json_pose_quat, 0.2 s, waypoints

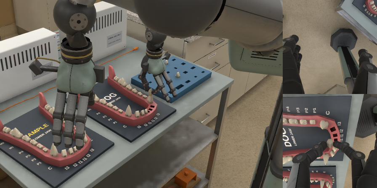R 351 -282 127, 2 -2 -100, -89 45 -3, 12, tips 0 -15 145, 23 96 134, 0 15 146, -23 97 134. L 425 317 403, 0 0 -100, 0 -100 0, 126, tips 0 76 145, 23 -74 147, 0 -74 147, -23 -74 147. Base. Camera 203 929 882, 13 -83 -54, -98 -18 5
{"right": {"position": [0.351, -0.282, 0.127], "rotation": [0.005, -0.524, 0.851, -0.013], "gripper": 0.012, "thumb": [0.000, -0.015, 0.145], "index": [0.023, 0.096, 0.134], "middle": [0.000, 0.015, 0.146], "ring": [-0.023, 0.097, 0.134]}, "left": {"position": [0.425, 0.317, 0.403], "rotation": [0.000, -1.000, 0.000, 0.001], "gripper": 0.126, "thumb": [0.000, 0.076, 0.145], "index": [0.023, -0.074, 0.147], "middle": [0.000, -0.074, 0.147], "ring": [-0.023, -0.074, 0.147]}, "base": [0.000, 0.000, 0.000]}

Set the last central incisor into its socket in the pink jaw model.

{"right": {"position": [0.350, -0.254, 0.105], "rotation": [0.006, -0.525, 0.851, -0.015], "gripper": 0.000, "thumb": [0.000, -0.014, 0.144], "index": [0.023, 0.097, 0.134], "middle": [0.000, 0.011, 0.145]}, "left": {"position": [0.425, 0.317, 0.402]}}
